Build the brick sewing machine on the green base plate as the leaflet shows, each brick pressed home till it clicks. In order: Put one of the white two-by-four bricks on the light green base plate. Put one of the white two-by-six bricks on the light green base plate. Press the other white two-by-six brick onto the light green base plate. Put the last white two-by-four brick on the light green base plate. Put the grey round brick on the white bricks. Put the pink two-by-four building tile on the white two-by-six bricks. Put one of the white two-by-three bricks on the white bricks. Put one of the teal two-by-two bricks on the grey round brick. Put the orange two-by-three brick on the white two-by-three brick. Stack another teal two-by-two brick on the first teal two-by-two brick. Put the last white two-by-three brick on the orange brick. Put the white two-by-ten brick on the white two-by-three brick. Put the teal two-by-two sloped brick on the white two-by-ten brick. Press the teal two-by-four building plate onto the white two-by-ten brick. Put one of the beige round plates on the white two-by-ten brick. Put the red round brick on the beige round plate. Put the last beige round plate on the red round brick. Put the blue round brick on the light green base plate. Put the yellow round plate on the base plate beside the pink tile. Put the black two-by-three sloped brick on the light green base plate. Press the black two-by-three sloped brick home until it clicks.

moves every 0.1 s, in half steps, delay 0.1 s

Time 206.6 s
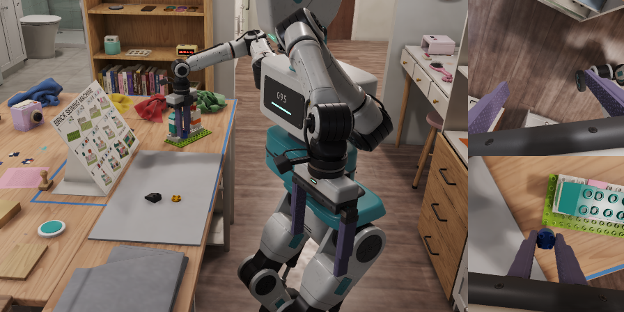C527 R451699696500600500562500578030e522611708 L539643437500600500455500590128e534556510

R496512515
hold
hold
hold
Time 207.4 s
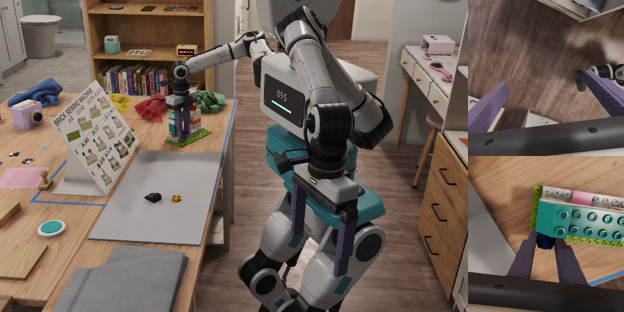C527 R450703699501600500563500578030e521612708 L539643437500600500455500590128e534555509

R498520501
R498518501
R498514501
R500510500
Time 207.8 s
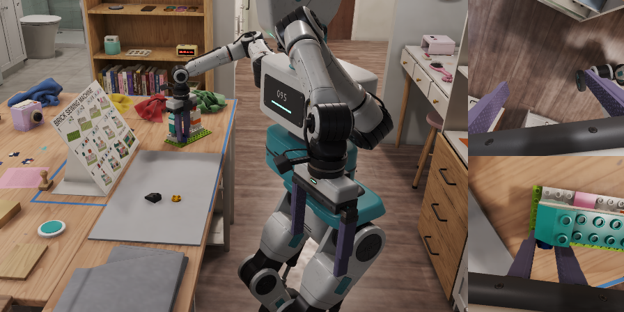C527 R450707699501600500563500578030e519612708 L539643437500600500455500590128e534555509

R500510500
R500512500
R500518500
R500520500
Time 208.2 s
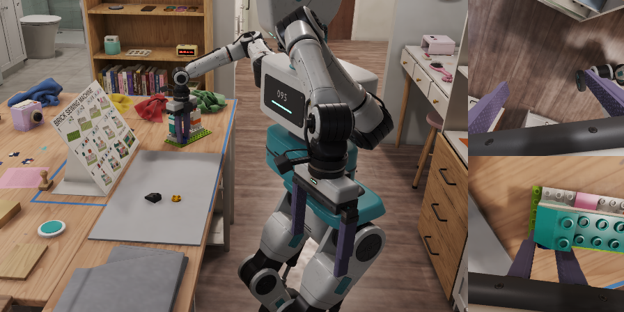C527 R450708699500600500563500578030e518612708 L539644437500600500455500590128e534555509

R500518500
hold
hold
R500508500
R500500500500500500510
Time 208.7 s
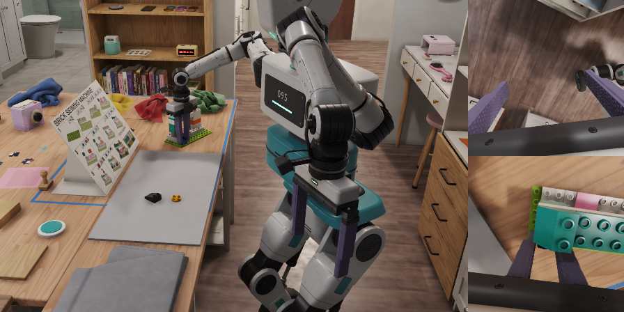C527 R450708699500600500563500578030e518612708 L539644437500600500455500590128e534555509

R500498500
hold
hold
R500496500
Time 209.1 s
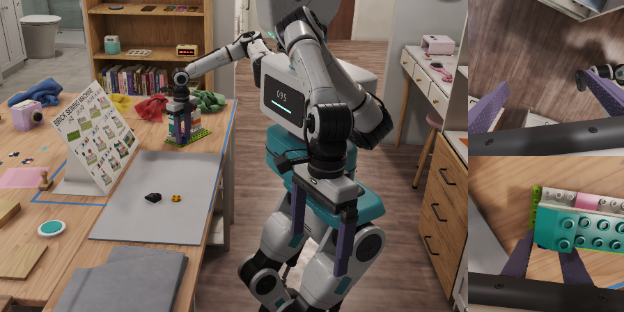C527 R450708699500600500563500578040e519612708 L539643437500600500455500590128e534555509

R500486497
R501472492
R502450476500496500500
R502436453500492500497
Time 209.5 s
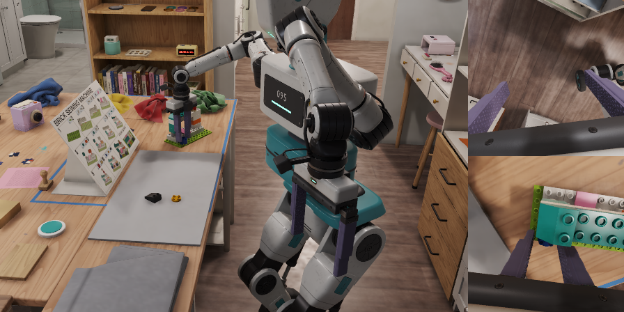C527 R450704698500600500563500578040e521611708 L539643437500600500455500590128e534555509

R504440429500488500500e506502501
R504452412500484500500e489510498
R502464403499482498500
R503474398499482498500
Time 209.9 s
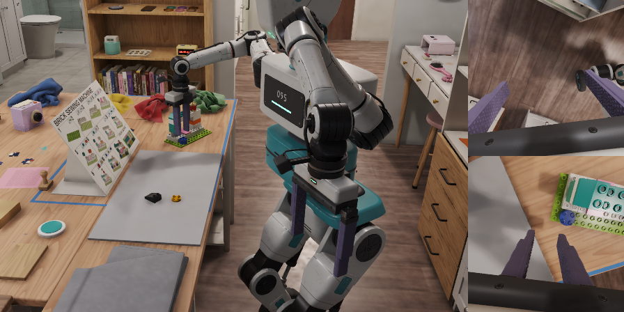C527 R451691681499600501554500584037e519612708 L539644437500600500455500590128e534556510

R503482395499482498500
R505488394499480498500
R505494394499480498500
R504498396500482500500
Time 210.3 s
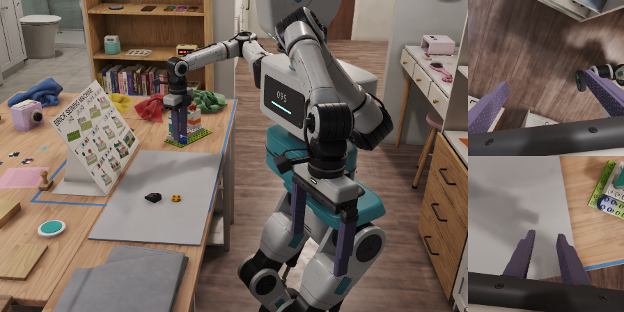C527 R451688659500600501542499591037e507613705 L539643437500600500455500590128e534555510

R503500395498482501500
R505502394497482500500
R505506394499482498500
R503510395500482500500
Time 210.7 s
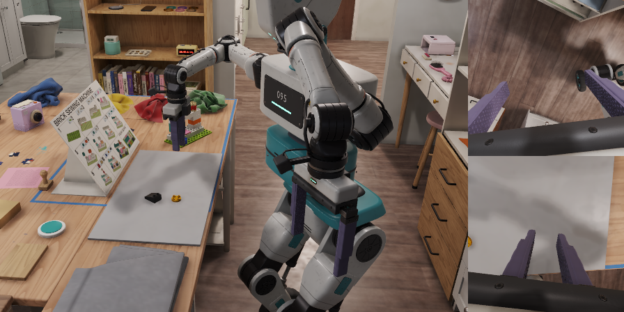C527 R452688638500600501530499595037e493615700 L539643437500600500455500590128e534555510

R503512395498480501500
R504514396497480500500e420518430
R504518396497482500500e424516422
R503522398498482501500e429512416
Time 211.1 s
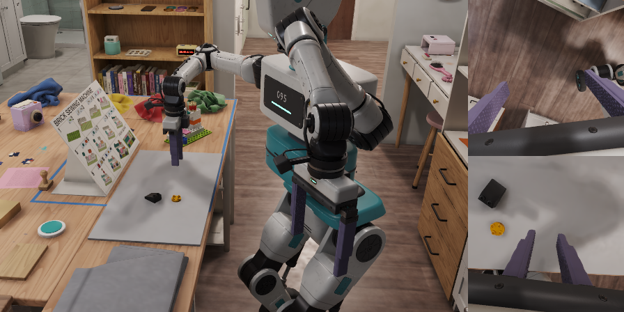C527 R453691613500600501515499599037e470620682 L539643437500600500455500590128e534556510

R503528405498484501500e441518419
R503532415498488501500e454524427
R504532442e472520446
R501526469
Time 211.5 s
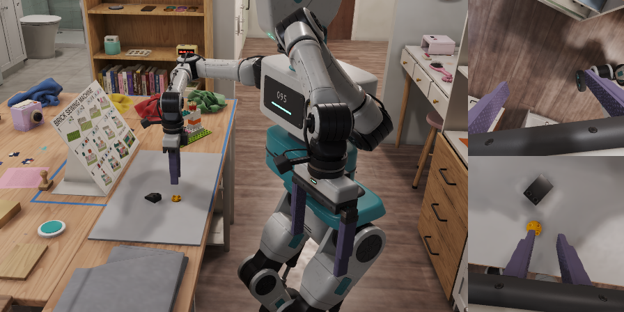C527 R453696595500600501505499600037e460623669 L539643437500600500455500590128e534556510

R500514490497498500500
R499504498
R500500500500500500500
hold
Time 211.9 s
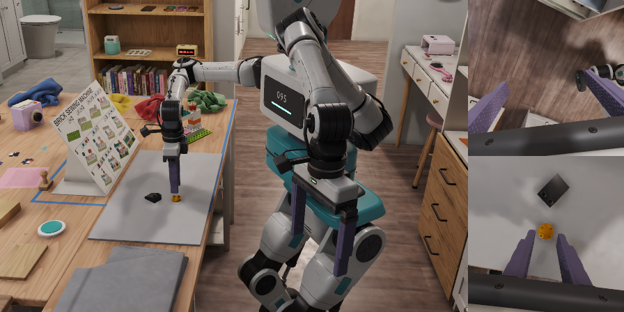C527 R453700591500600500503500600037e459625665 L539643437500600500455500590128e534556510

hold
R498502501
R500508500
R500518500
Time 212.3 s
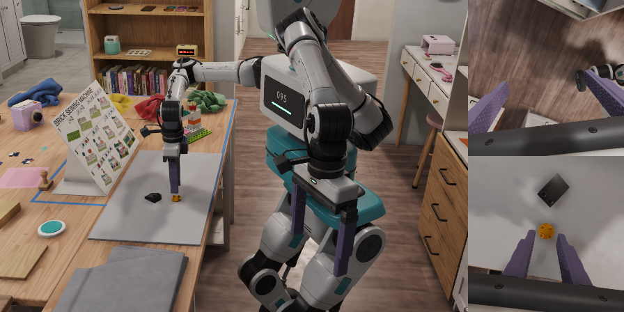C527 R453700591500600500504500600037e459625665 L539643437500600500455500590128e534556510

R500526500
R500530500
R500528500
R500520500
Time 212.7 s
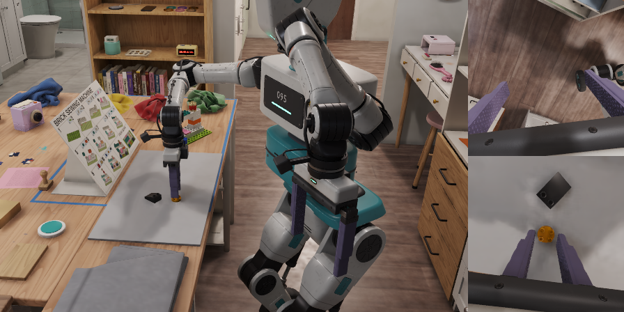C527 R453706591500600500504500600037e459628664 L539643437500600500455500590128e534556510

R500512500
hold
hold
R500500500500500500463
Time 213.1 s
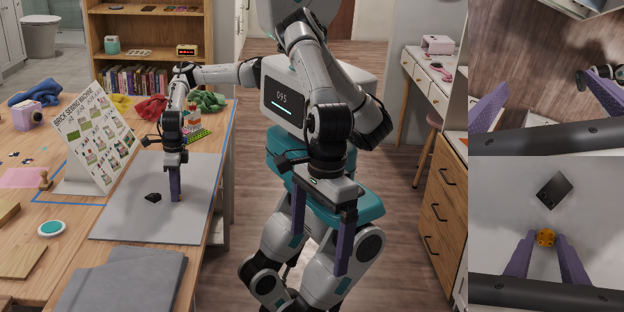C527 R453708591500600500504500600037e459628664 L539643437500600500455500590128e534556510

hold
hold
hold
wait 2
R502490509
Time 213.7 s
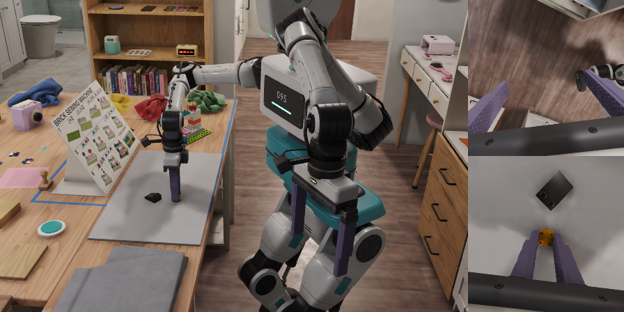C527 R453708591500600500504500600025e459628664 L539643437500600500455500590128e534556510

R501478522
R500472550500504500500
R502472579500508500500
R504474595500512500500
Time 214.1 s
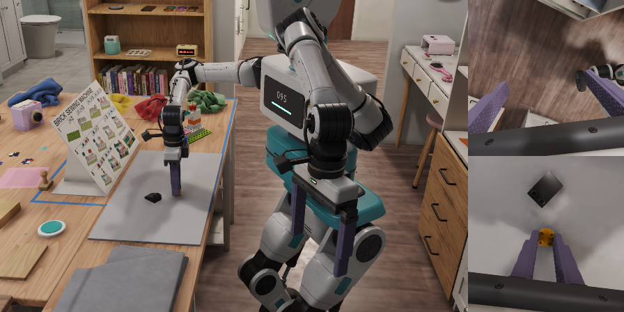C527 R453703598500600500506500600025e464625675 L539644437500600500455500590128e534556510

R504478602500516500500
R502482606502518499500
R502486606502518499500
R502488606502518499500
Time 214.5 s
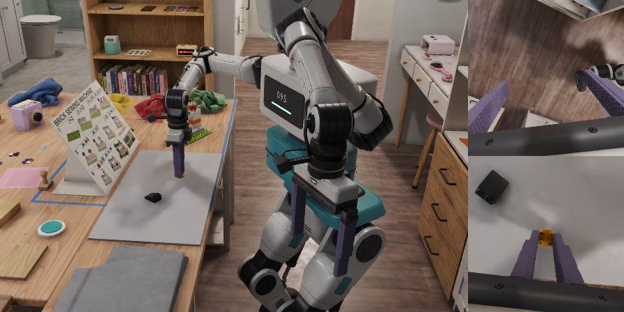C527 R454699621500600500518501598025e482619693 L539643437500600500455500590128e534556510

R502488606502518499500
R505490606502518499500
R504492608500518500500e593480540
R502494606500520500500
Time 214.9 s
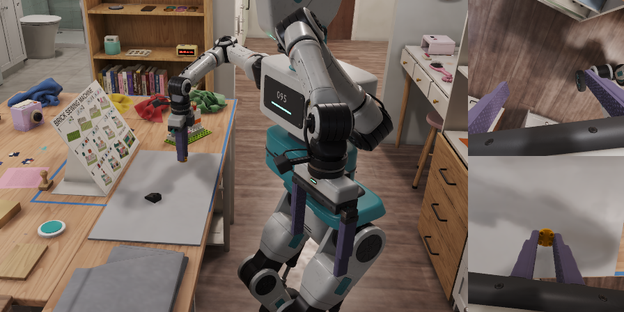C527 R455696644500600500531500595025e503613704 L539643437500600500455500590128e534556510

R502494606500520500500
R504496608502518499500
R504498608503518500500
R502500606503518500500e558494507
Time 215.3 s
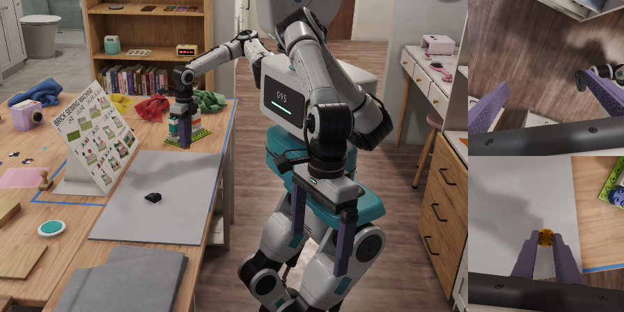C527 R456695667500600499544501590025e519609708 L539643437500600500455500590128e534556510

R502500606502518499500
R502502606500518500500
R502508606501518502500
R503512600503516500500
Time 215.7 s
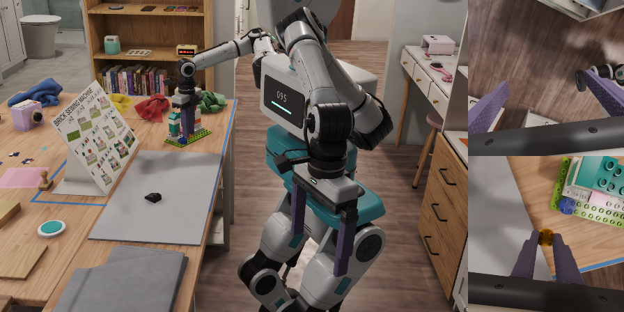C527 R457696691500600499556501583025e528608708 L539643437500600500455500590128e534555510

R503518590502512499500e510504500
R501522564502508499500e506510501
R499520536e496508501
R500512513
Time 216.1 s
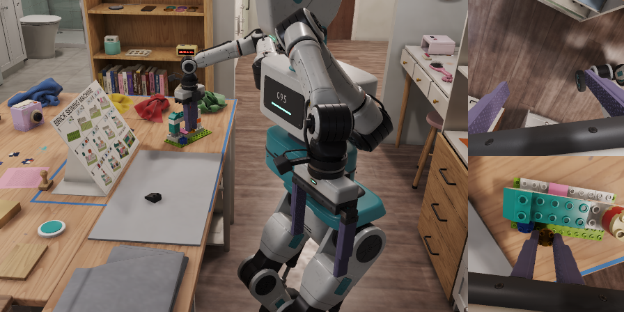C527 R458700708500600499562500578025e529609708 L539643437500600500455500590128e534556510

R500504503501500502500
hold
hold
R499504498
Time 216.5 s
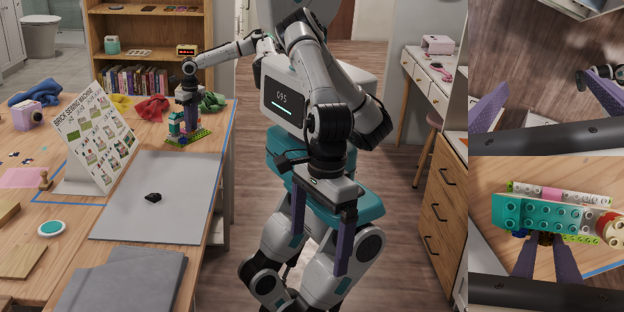C527 R458701708500600500562500578025e529609708 L539643437500600500455500590128e534556510

R499510498
R500518500
R500524500
R500522500
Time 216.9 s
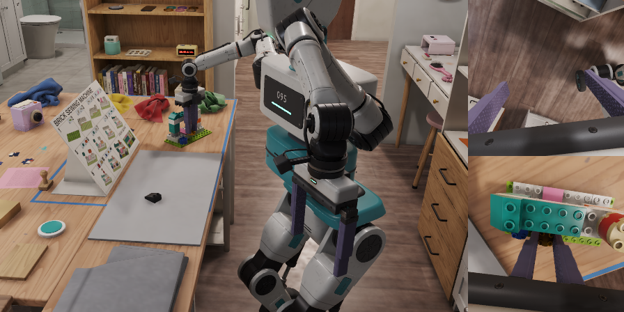C527 R458703708500600500563500578025e528609708 L539643437500600500455500590128e534556510

R498518501
R498514501
R498510501
R500510500
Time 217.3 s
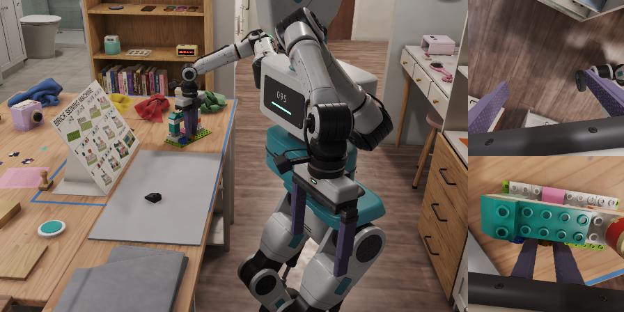C527 R457707708500600500562500578025e526610708 L539643437500600500455500590128e534556510

R500512500
R500516500
R500520500
R502516499
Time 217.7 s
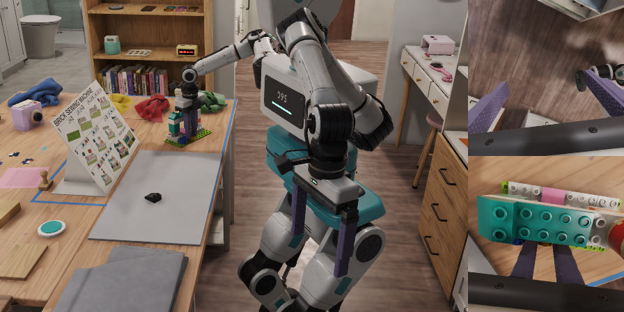C527 R457708709500600500563500578025e526610708 L539644437500600500455500590128e534556510

hold
hold
R500508500
R500500500500500500500
R500498500
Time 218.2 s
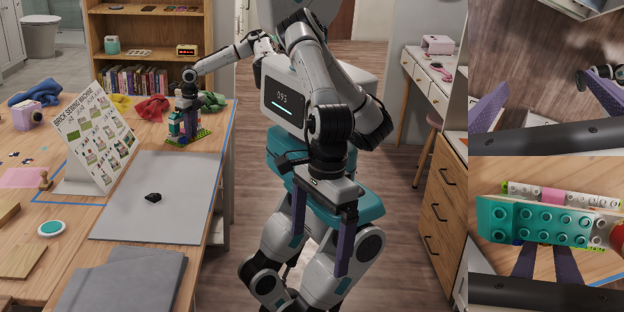C527 R457708709500600500563500578025e526610708 L539644437500600500455500590128e534556510

R500498500500500500510
R500498500500500500508
hold
hold
hold
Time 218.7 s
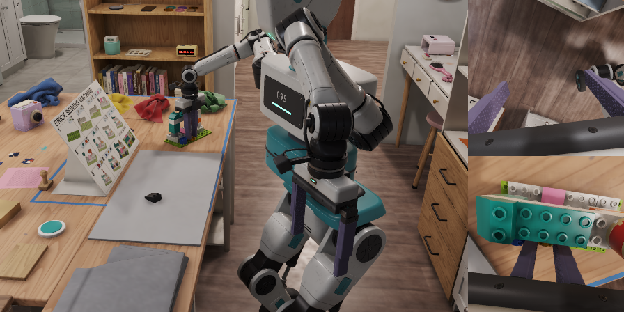C527 R457708709500600500563500578035e526610708 L539643437500600500455500590128e534556510

hold
R500498500
R499486498
R498470491500498500489
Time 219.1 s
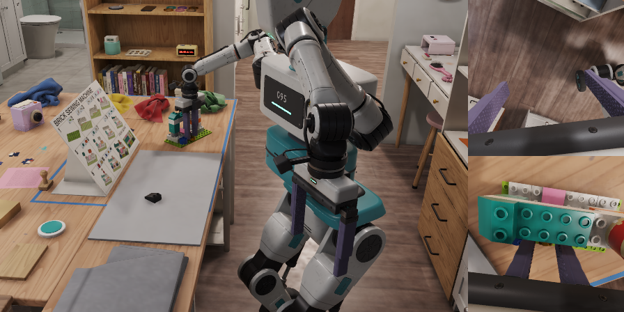C527 R457707708499600500563500578033e526610708 L539643437500600500455500590128e534556510

R497452472500494500500
R493438450500486500500e507496500
R489444433500474500500
R487456420500466500500
